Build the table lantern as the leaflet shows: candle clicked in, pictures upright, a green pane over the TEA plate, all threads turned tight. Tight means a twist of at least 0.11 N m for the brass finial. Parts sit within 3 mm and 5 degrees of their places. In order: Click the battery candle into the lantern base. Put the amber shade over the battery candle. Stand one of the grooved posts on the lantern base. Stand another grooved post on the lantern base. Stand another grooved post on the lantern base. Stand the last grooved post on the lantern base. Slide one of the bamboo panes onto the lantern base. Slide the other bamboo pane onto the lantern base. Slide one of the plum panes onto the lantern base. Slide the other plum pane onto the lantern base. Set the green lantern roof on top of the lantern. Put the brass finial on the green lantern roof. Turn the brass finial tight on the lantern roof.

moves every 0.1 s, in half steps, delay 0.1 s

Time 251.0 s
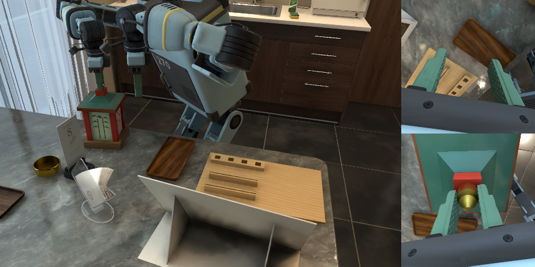C532 R403632540501600500493500600025e361573605 L451607481500600500484500599055e521561449

hold
hold
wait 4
R500498500500502500510
R500498500500502500509
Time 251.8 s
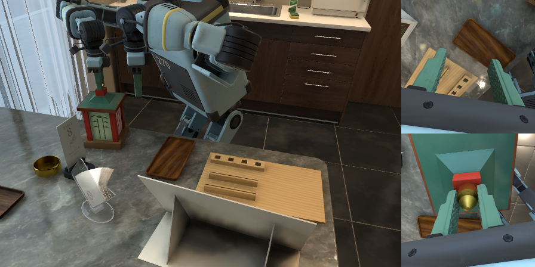C532 R403632540501600500495500600034e361573605 L451607481500600500484500599055e521561449

hold
hold
R500500500502484501500e501494498
R500500500500456500500
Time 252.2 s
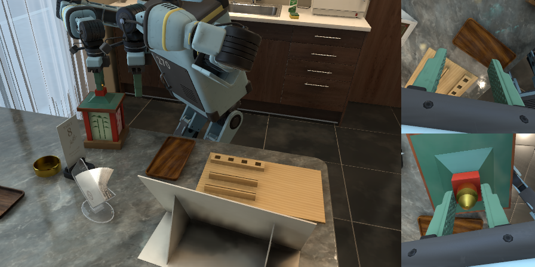C532 R403632540500600500494500600034e361573605 L451607481500600500484500599055e521561449

R500500500500430500500
R500500500500414500500
R500500500500406500500e498508499
R500500500500402500500
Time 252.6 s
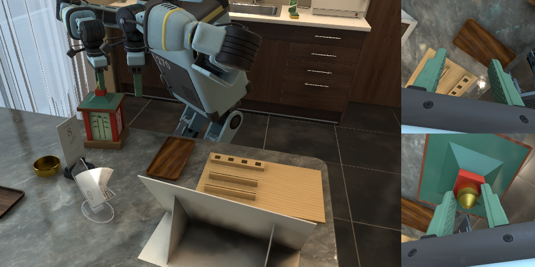C532 R403632540500600500435500576034e360574605 L451607481500600500484500599055e521561449

R500500500500402500500
R500502500500402500500
R500500500500402500500e498510499
R500500500501400498500
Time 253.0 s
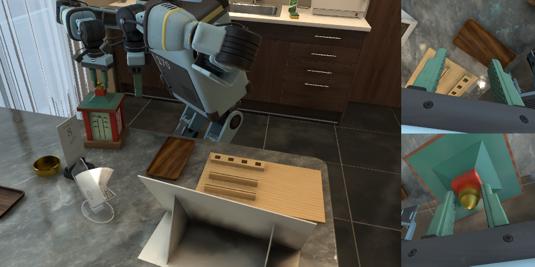C532 R403632540500600500401500512034e360577605 L451607481500600500484500599055e521561449

R500500500501402498500
R500500500500402500500e498510499
R500500500500402500500
R500500500500402500500
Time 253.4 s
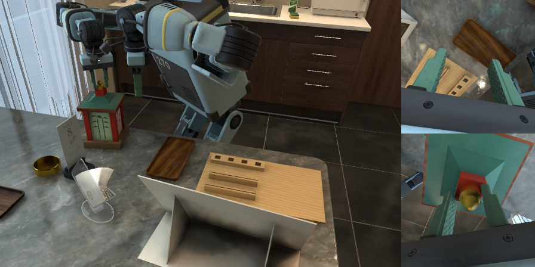C532 R403632540500600500419501441034e359580604 L451607481500600500484500599055e521561449

R500500500500406500500e498510499
R500500500500414500500
R500500500500436500500
R500500500500470500500
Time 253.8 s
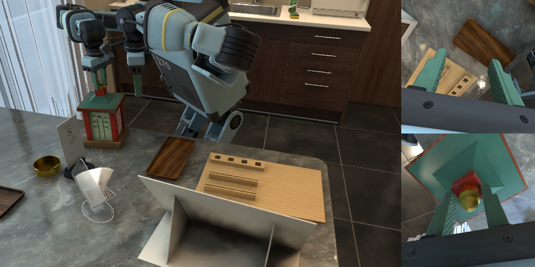C532 R403632540500600500468500405034e359582604 L451607481500600500484500599055e521562449

hold
hold
R500500500500502500492
hold
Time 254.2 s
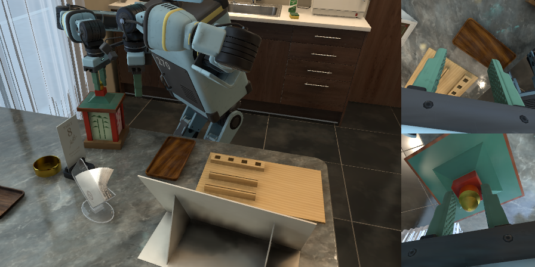C532 R403632540500600500471500404034e359583604 L451607481500600500484500599055e521562449

R500500500500500500492
hold
hold
hold
R500500500500500500492
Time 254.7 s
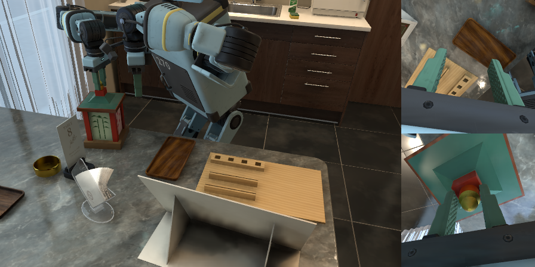C532 R403632540500600500471500404026e359583604 L451607481500600500484500599055e521562449

hold
hold
hold
R500500500500504500500
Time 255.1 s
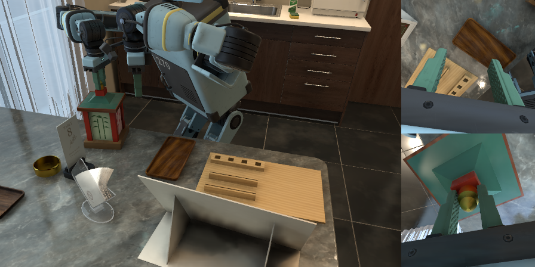C532 R403632540500600500471500404025e359583604 L451607481500600500484500599055e521562449

R500500500500528500500e502490501
R502500501500558500500
R500500500500582500500
R499500502500594500500
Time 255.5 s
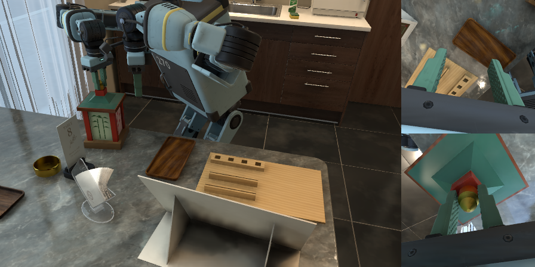C532 R403632540500600500437500422026e359581604 L451607481500600500484500599055e521561449

R499500502500598500500e501488503
R500500500500600500500
R502500501500600500500
R502500501501600498500e501486503
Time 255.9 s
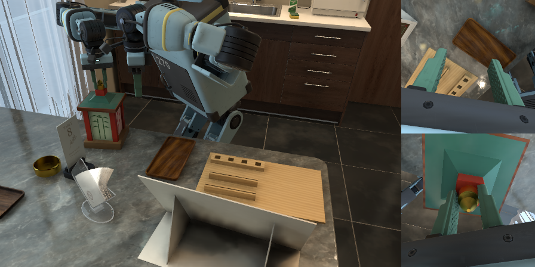C532 R403632540500600500401500485026e360579605 L451607481500600500484500599055e521561449

R500500500500600500500
R500500500500600500500
R500500500500602500500e503482504
R502500501500602500500
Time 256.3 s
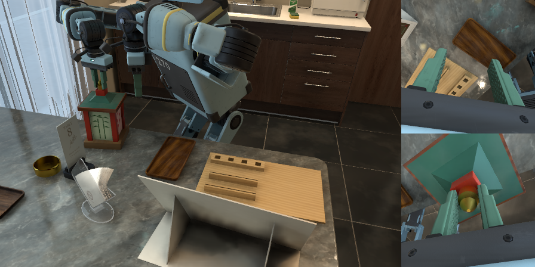C532 R403632540500600500417500556026e360575605 L451606481500600500484500599055e521561449

R500500500500600500500
R500500500500598500500
R500500500500592500500e502484501
R500500500500580500500
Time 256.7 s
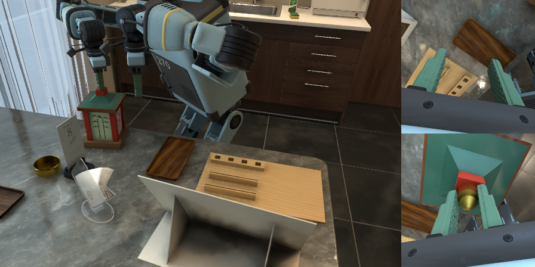C532 R403632540500600500474500597025e361573605 L451607481500600500484500599055e521561449

R500500500500548500500
R500500500500518500500
hold
hold
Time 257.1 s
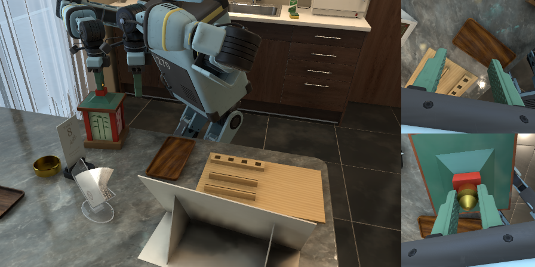C532 R403632540500600500496500600025e361572605 L451607481500600500484500599055e521561449

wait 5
R500502500500508500500
R500502500500516500500
R500502500502520501500
R500500500502520501500
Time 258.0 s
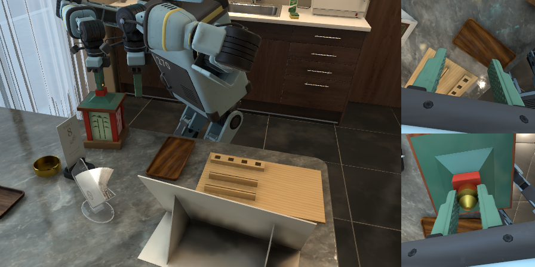C532 R403632540500600500501500600025e361572605 L451607481500600500484500599055e521561449

R500500500500518500500
R500500500500516500500
R500500500500510500500
hold
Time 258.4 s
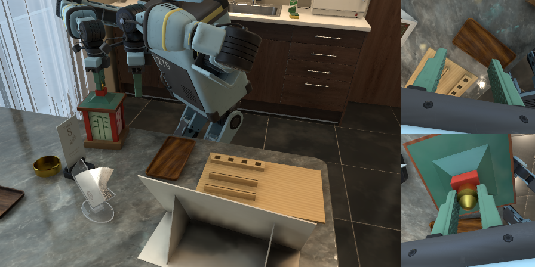C532 R403632540500600501514499599025e361571605 L451607481500600500484500599055e521561449

hold
R500500500500502500521
hold
hold
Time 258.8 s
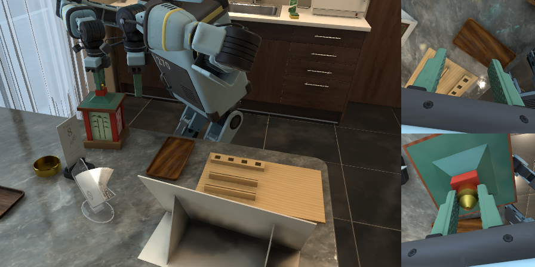C532 R403632540500600501515499599040e361571605 L451607481500600500484500599055e521561449

hold
hold
hold
R500490500
R500474500
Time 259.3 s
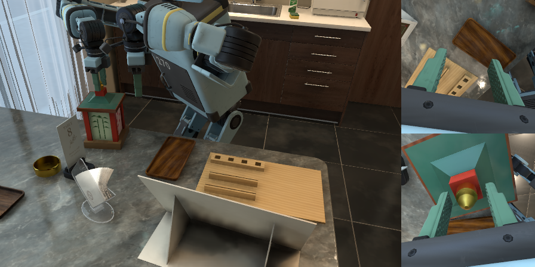C532 R403631540500600501516499599046e361571605 L451607481500600500484500599055e521561449

R500452500
R499434502
R488428516e505464527
R470436541e498470556
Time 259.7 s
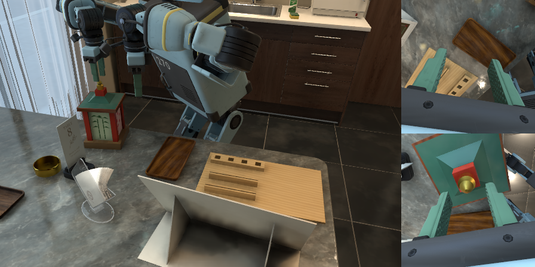C532 R402618542500600500516500599046e362565608 L451607481500600500484500599055e521561449

R451452565
R439468582
R438476584
R443478577
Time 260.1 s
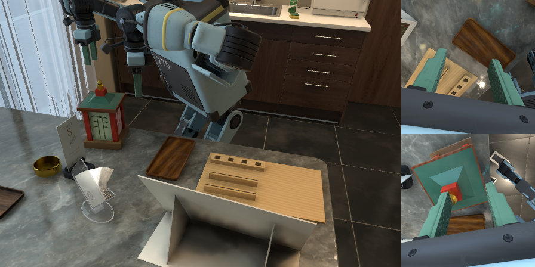C532 R390610558500600500516500599046e360565629 L451607481500600500484500599055e521561449

R455482563
R468488544
R482494525
R493498510
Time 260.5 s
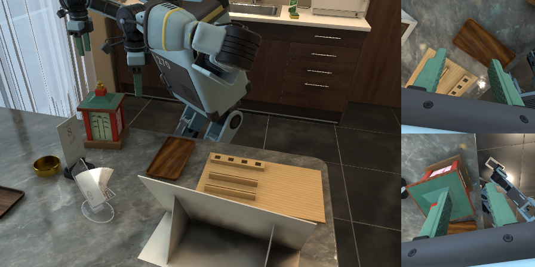C532 R382607568500600500515500599046e361567641 L451607481500600500484500599055e521561449

hold
hold
hold
hold
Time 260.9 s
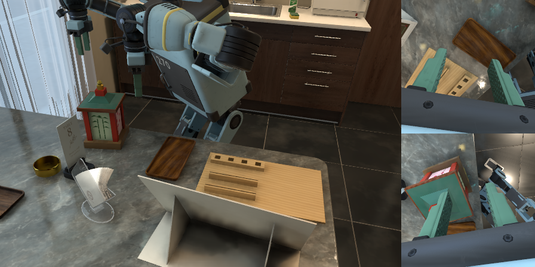C532 R382607568500600501515499599046e361567641 L451607481500600500484500599055e521561449

hold
hold
hold
hold
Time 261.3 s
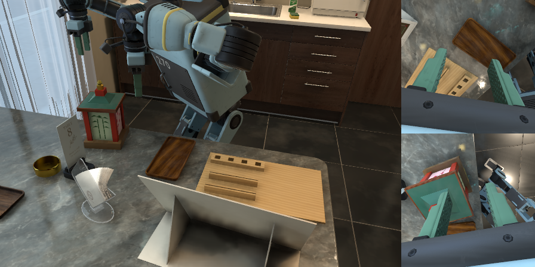C532 R382607568500600501515499599046e361567641 L451607481500600500484500599055e521561449

done
